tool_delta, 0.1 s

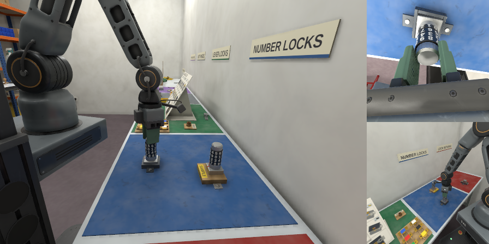R -95 237 525, 0 100 0, 48 0 -88, 31. Base. Camera 338, 2 32 95, 100 -5 0

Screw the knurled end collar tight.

R500500500500500511469
